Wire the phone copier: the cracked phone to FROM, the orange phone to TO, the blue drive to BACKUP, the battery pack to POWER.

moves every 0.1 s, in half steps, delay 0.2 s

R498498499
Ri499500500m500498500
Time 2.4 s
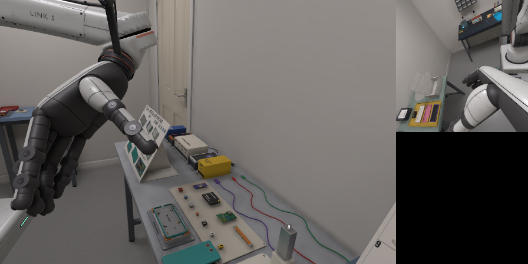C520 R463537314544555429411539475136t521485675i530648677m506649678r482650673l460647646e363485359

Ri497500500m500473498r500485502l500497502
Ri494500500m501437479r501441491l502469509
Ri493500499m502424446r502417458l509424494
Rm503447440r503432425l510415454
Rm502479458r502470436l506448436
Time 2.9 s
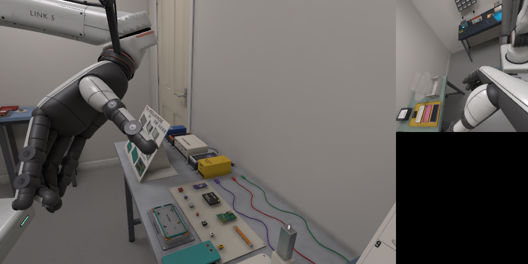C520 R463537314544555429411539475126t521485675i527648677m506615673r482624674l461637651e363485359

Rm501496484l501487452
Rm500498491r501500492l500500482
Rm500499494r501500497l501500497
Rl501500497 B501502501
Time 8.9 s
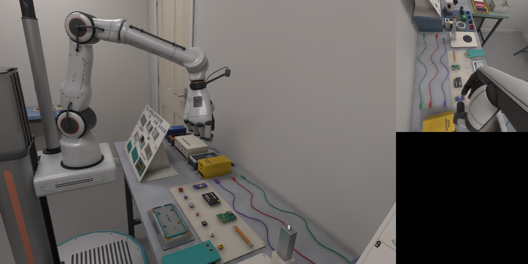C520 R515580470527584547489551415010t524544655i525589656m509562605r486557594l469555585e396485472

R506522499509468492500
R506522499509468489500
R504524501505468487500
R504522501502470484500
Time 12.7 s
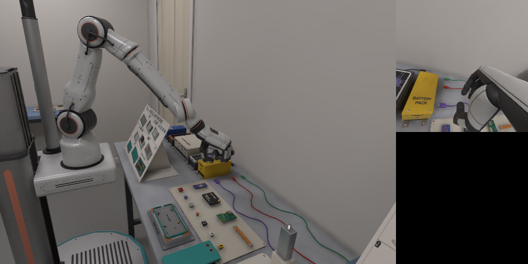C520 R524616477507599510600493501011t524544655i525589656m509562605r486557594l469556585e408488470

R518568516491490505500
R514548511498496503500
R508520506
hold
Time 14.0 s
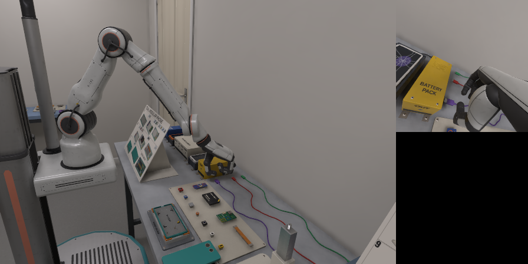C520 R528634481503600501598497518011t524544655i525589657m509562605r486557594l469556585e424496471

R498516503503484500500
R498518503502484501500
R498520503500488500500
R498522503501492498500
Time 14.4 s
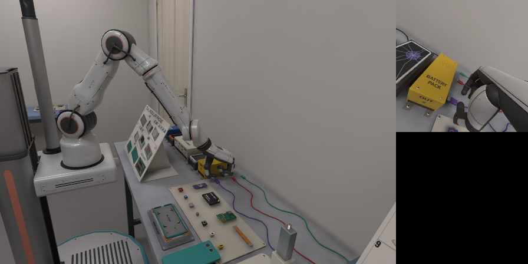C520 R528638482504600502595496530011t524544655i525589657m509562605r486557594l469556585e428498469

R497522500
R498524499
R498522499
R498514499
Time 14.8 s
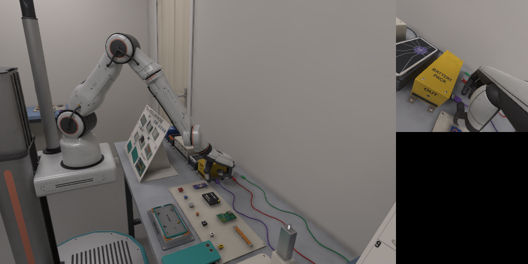C520 R527643483504600502593495537011t524544655i525589657m509562605r486557594l469556585e432501468

hold
Ri499501500
hold
Rt500504501i500498501
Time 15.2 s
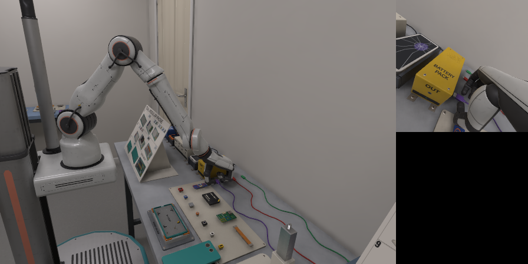C520 R528646483504600503593495536010t524544654i525589656m509562605r486557594l469556585e433502468

Rt500505501i501496501
Ri501495500
Rt500503500i500495500
Ri500495500
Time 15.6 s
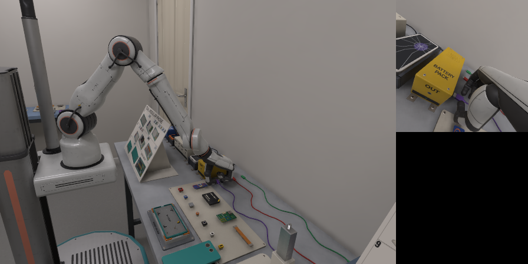C520 R528646483504600503593495536005t525548654i526587657m509562605r486557594l469556585e433502468

R497504500i500499500
Rt500501499i500497499m500500499r500500499l501500499
Rt501505497i501494497m500500496r500500496l501501496
Rt501509496i502490495m500500495
Rm500500495r500500496l501501496
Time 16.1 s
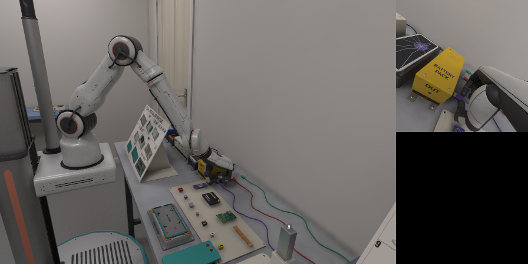C520 R528646483504600503593495536002t524549654i526583656m509562605r486557593l470556584e433502468

Rt501510496i501490496m500500495r500500496l501501497
Ri501490496m500500496r500500496l501501497
Rm500500496r500501496l500501497
R497496500i502490496m500500496r500501496l500500497
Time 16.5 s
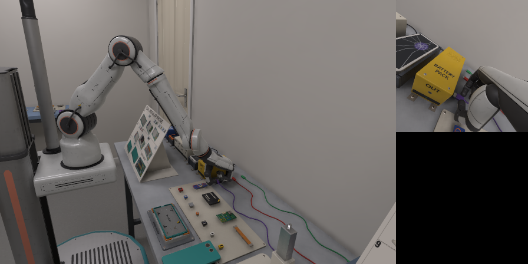C520 R528646483504600503593495536001t524550653i526582655m509562598r486557588l470557579e434502468

R497490500m500500496r499501496l500501497
R500484500m500500496r499501496l500501497
R500482500
R497480500m500502498r500502498l500501498
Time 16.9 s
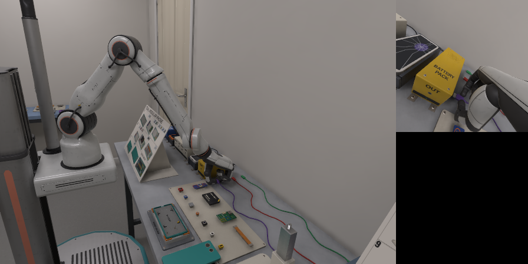C520 R527645483504600503593495536001t524550654i526581656m509562592r486558583l470558575e433502468

R497478500
R498474499
R498476499m500501499r499502499
R498484499
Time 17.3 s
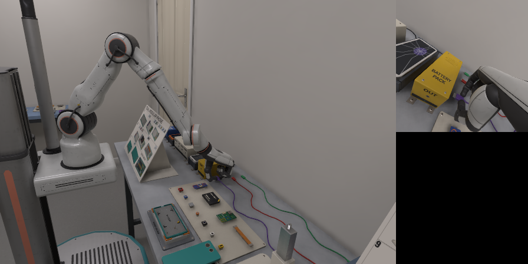C520 R527642483504600503593495536002t524550654i526581656m509563590r486560580l469560573e430500468

hold
hold
hold
R497484495505504504500
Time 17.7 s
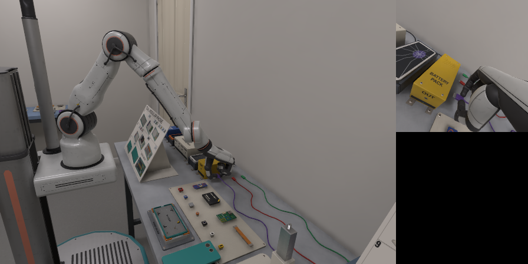C520 R527638483504600503593495536002t524550654i526581656m509564589r485561580l469560572e428498468

R493466489509508505500
R491448485512512507500
R485440486513516510500
R477440494511516511500
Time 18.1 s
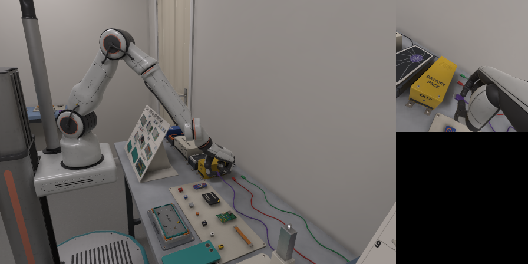C520 R527634482502600507595496532002t524550654i526581656m509564589r485561580l469560572e426497468

R465446506509514515500
R460454519506512518500
R455460528502510520500
R453466534498510519500
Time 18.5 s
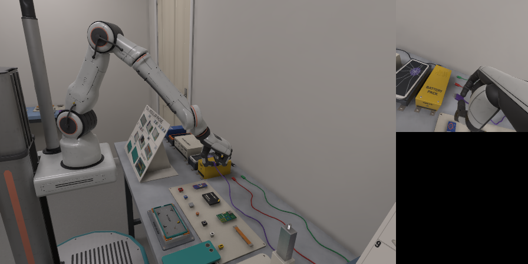C520 R521621482494599516598503521002t524550654i526581656m509564589r485561580l469560572e417492468

R455472538495508516500
R456480547490508515500
R458488554488506516500
R463496560486506512500
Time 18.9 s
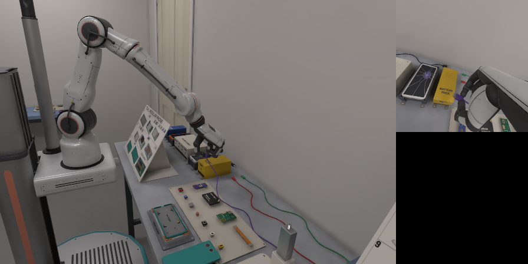C520 R510615489483597515598515513002t524550654i526581656m509564589r485561580l469560572e407488471

R468500564484504508500
R467504565483502502500
R467506565483502499500
R465506564484502495500t502510496
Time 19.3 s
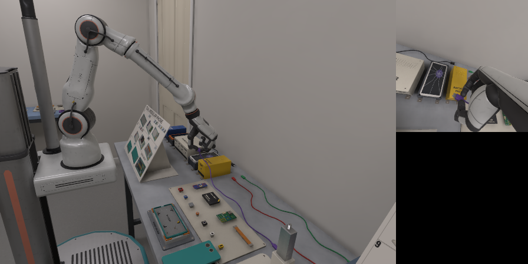C520 R502614502477597505597523507002t524550654i526581656m509564589r485561580l469560572e402486476

R465504564485502490500
R464506563488500486500
R463506560492496484500
R463506560496494482500
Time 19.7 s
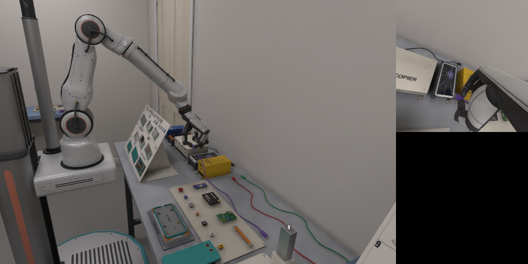C520 R495616515482598493598518502002t524550654i526581656m509564589r485561580l469560572e398485480

R464506558499494482500
R469506547502496484500
R478504531503496490500
R489502514504498495500
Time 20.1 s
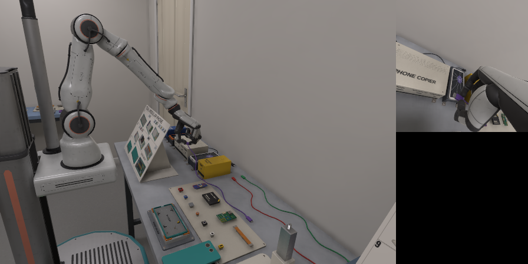C520 R489617526495599489600506505002t525550654i526581656m509564589r485561580l469560572e394485482

R498500503
hold
R500498497500500500500
hold
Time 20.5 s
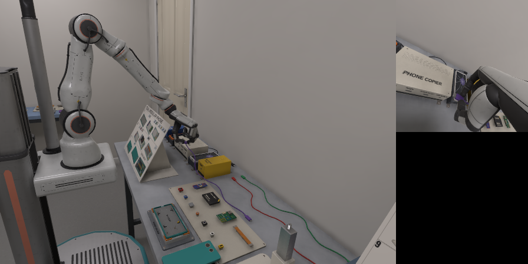C520 R486618531500600490600500507002t525550654i526581656m509564589r485561580l469560572e392485483

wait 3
R500500497
R501500496
hold
hold
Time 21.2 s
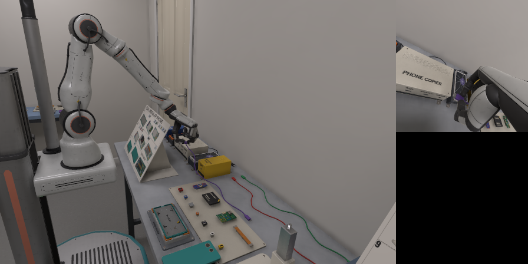C520 R486618531500599490600500507002t525550654i526581656m509564589r485561580l469560572e392485483

hold
R493500509500510500500
R484500520503522500500
R477500530504530501500
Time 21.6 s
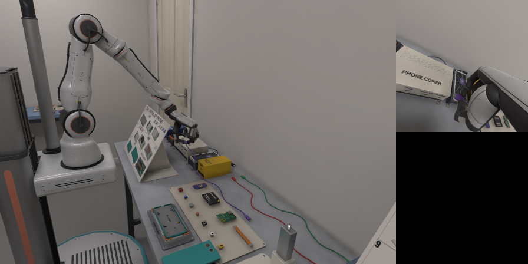C520 R486618530500599490600500507002t525550654i526581656m509564589r485561580l469560572e392485483

R473502535506534502500
R472504539506534502500
R472504539503536502500
R471506541503536502500
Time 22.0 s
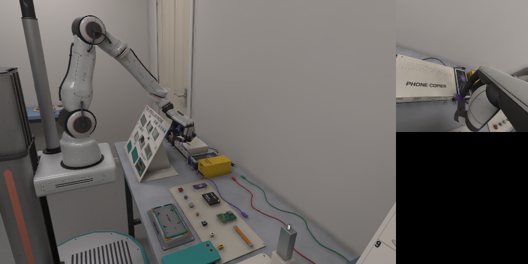C520 R481619537498600494598501482002t525550654i526581656m509564589r485561580l469560572e394485487

R471508541504534501500
R471508541504536501500
R471508541502536501500
R470510542502536501500
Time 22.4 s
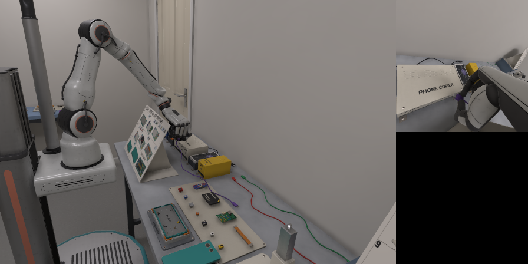C520 R474620547497600498590502456002t525550654i526581656m509564589r485561580l469560572e396488495

R470514542503536500500
R468516541500534500500
R469516539500534500500
R469518539501536498500
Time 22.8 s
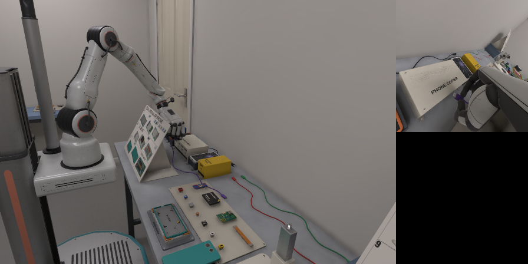C520 R468623556497600500574502433002t525550654i526581656m509564589r485561580l469560572e399492505

R470522538501536498500
R470526535500536497500
R471528531498532496500
R479528524500526497500
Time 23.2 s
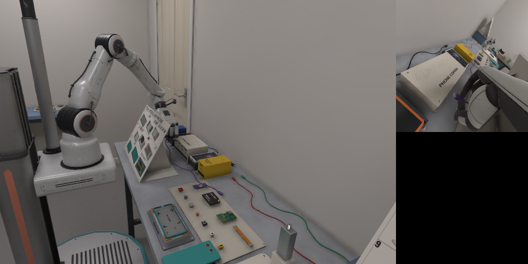C520 R461627565500600500553500415002t525550654i526581656m509564589r485561580l469560572e402499517

R491528518501518498500
R503530510
R509530505
R509518502502500501500
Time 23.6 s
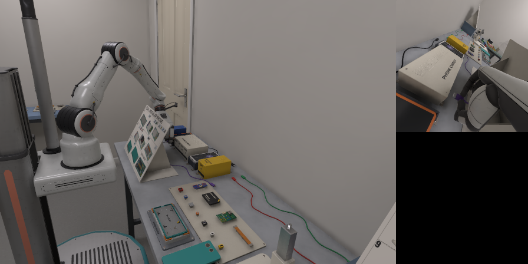C520 R457634571502600498536497407002t525550654i526581656m509564589r485561580l469560572e404506527

hold
R500498497
hold
hold
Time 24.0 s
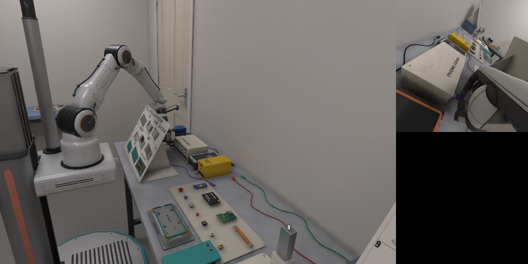C520 R459638572502600498536498407002t525550654i526581656m509564589r485561580l469560572e406509529

R502496497
R508494496t503510496
R508496499
R506498499
R504498501t502512496i502489495
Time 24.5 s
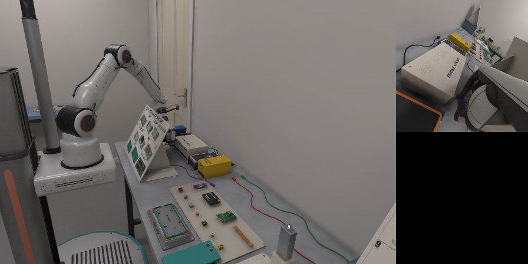C520 R460637571502600499536498407002t525550654i526581656m509564589r485561580l469560572e406509529

R506496502
R507498501
R506498499
R504498501
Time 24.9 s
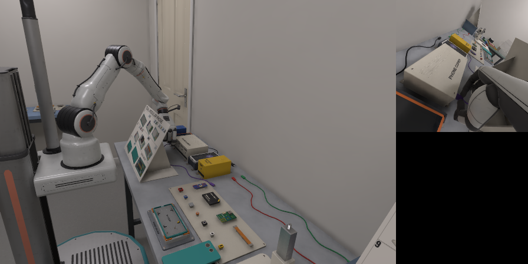C520 R461637572502600499536498407002t526550655i526581656m509564589r485561580l469560572e407510529

R503498500
hold
hold
hold
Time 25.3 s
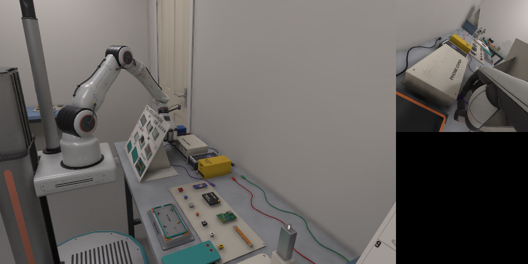C520 R462637572502600499536498407002t525550655i526581657m509564589r485561580l469560572e407510529

Rt503518491i503483490m500499501
Rt504523488i504479487
Ri503478486
R501498498500502500500t504524488i503477486m500500499
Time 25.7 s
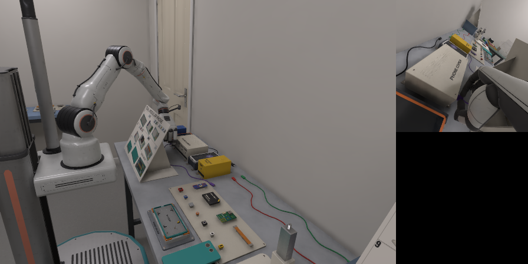C520 R462637572502600499536498407001t525550655i527581657m509564589r485561580l469560572e407510529

R503498500t504524487
R504498501500504500500
R506498502498506499500
R508498503498506499500
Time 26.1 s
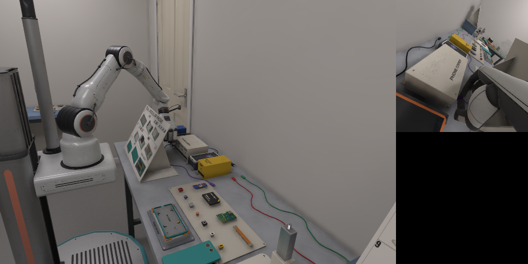C520 R462637572502600498535498406001t525551655i526581657m509564589r485561580l469560572e408511530

R509498505500504500500
R511496506501504498500
R511498506500504500500
R509498505500504500500
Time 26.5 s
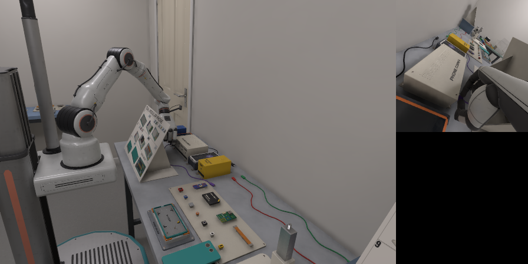C520 R462637573502600497531497405000t524551655i526582657m509564589r485561580l469560572e409512531

R509498505500504500500
R509498505
R509500505
R512500504500500500500
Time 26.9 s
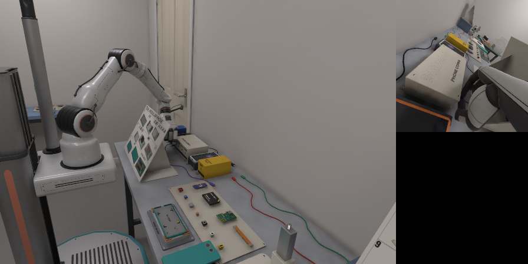C520 R463637574502600497528496404000t524551655i526582658m509564589r485561580l469560572e410514532

R515500504498500499500
R516500505t504523487
hold
hold
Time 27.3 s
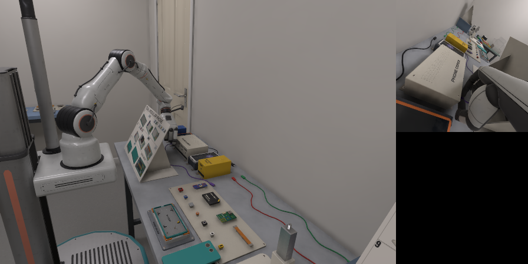C520 R464637574502600496527495404000t522551655i526582658m509564589r485561580l469560572e410515532

hold
R509500505497500498500
R509500505492500497500
R508500506492498497500
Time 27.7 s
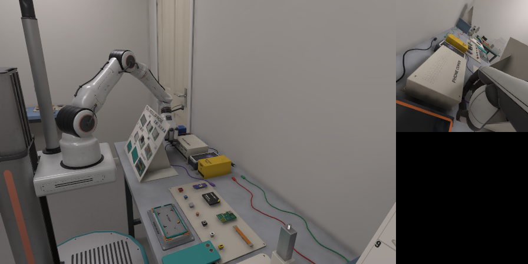C520 R464637574503600495527495404000t520552654i526582658m509564589r485561580l469560572e410515533

R509500507495498496500
R511500506500500500500
R513500503508500503500
R514500501513498505500
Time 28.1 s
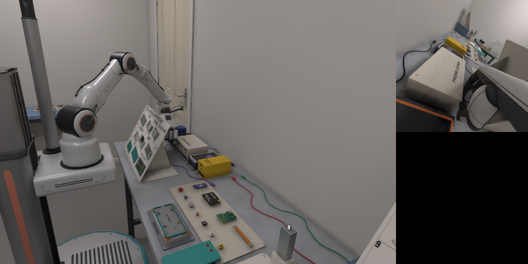C520 R464637574505599491527490404000t520552654i526583658m509564589r485561580l469560572e410517535

R514498498515498507500
R514498501511500506500
hold
R512498504498498499500
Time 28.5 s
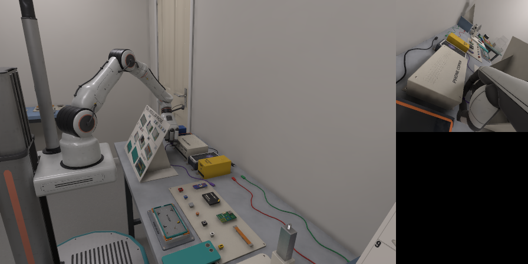C520 R465637574501600499527499404000t519552654i526582658m509564589r485561580l469560572e410514532

R511498506494498495500
hold
R512498504498500499500
hold
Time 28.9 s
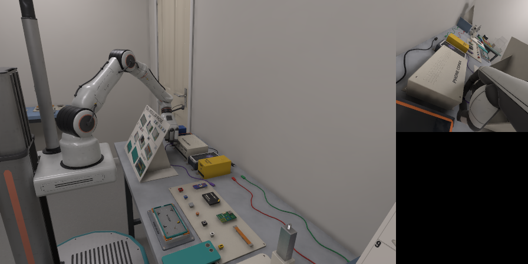C520 R465637574503600496527496404000t519552654i526582658m509564589r485561580l469560572e410514532

hold
R509500502500498500500t506517492i503481489
R503496500t502506498i501493497
R485482490503490502500t501500500i501500500
R468466480506484502500t500499500i500501500
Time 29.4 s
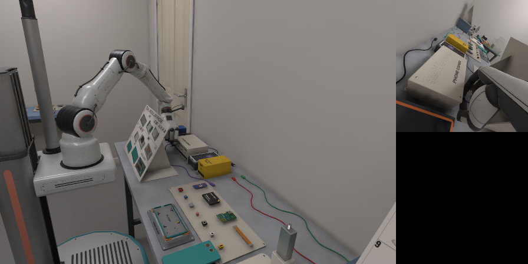C520 R465637574503600496527495404000t518552654i525582658m509564589r485561580l469560572e410515533

R454464474506484502500t499498500i500503500
R454476474504486501500t501494500i499506500m500499505r500498503l501498503
R471488485502492501500t503493500i499507499m500499508r501496505l500498504
Rt504494500m500500510r500497509l501497508
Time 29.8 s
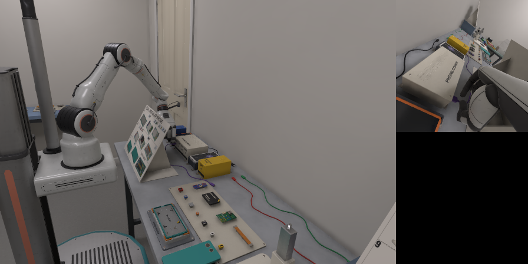C520 R459632571502600500536499407001t519551654i526583658m509564589r485561580l469560572e405506526

Rt504497500i500502499m500500509l500499505
R500500497500500500500m500499508l500500504
Rm500500503r500500503l501500502
R500498497m500500503r500500503l501500502
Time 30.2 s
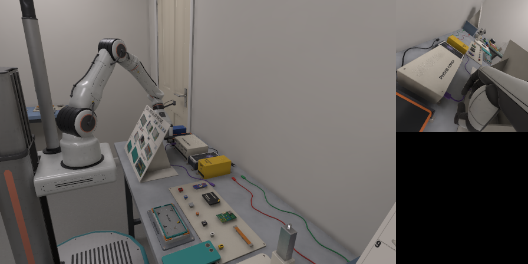C520 R456631569502600501540500408011t522544654i525590657m509563598r486557587l469556579e402503523

Rr500500503l501500502
Rr500500503l500500502
R507498485500502500500t500505500i500495500l501499502
R520498462501504498500
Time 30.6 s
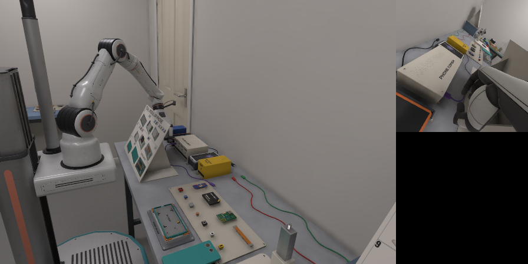C520 R456631569502600501540500408011t524544654i525590657m509562605r486558592l469557583e402503523

R532498436501508496500
R540498420501510496500t501503498i501495497m500500499r500500499l500500499
R545498413501510496500t500499500i500499499m499500500r500499500l500499500
R547496410499512494500t500500499i500496499r500500499l500500499
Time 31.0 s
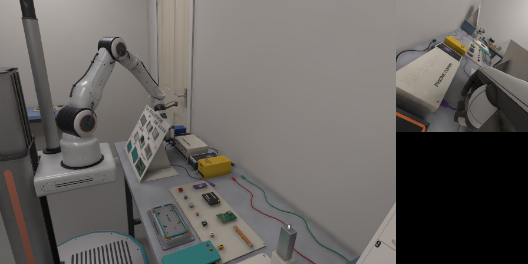C520 R460631562503600501537500407004t524548654i525586657m509562605r486557594l470556585e404501520

R547496410499512494500t501507497i502492497m500500496r500501496l501501497
R547498410499510494500t500501500i500499500m500500501r500501500l501500500
R547498407498512493500t500499502i499504502r500500502
R546498409498512493500t499496503
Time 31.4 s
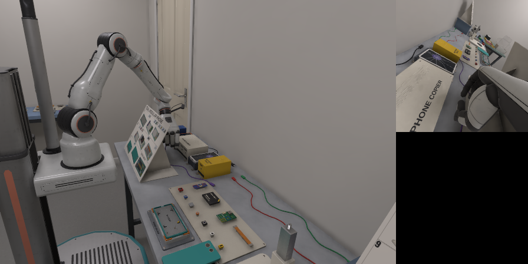C520 R470631543506600502529500404000t525550653i526581655m509562604r486557592l470556583e407497511

R547498410498512493500l500500501
R547498410498512493500
R549498409498512493500
R546498412498510493500
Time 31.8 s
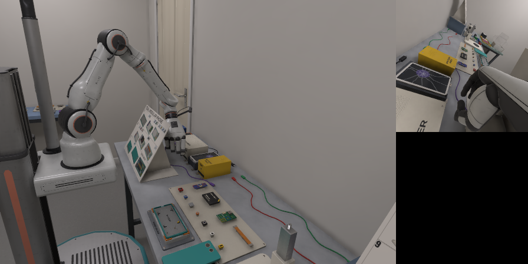C520 R481630524510599501521499402003t524549655i525584657m509562606r486557594l470555584e410495503

R545498413498510493500
R545498413498512493500
R538498426498510493500
R529498444497508495500
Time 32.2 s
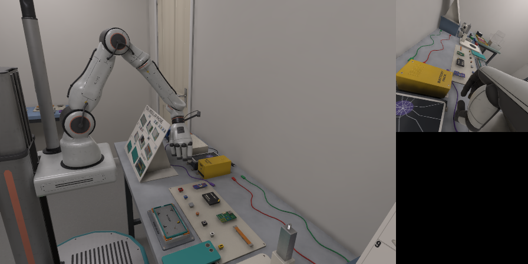C520 R492631504514599500513498401003t524549655i525584657m509562606r486557594l470555585e414494496

R520498465
R510498485
hold
hold
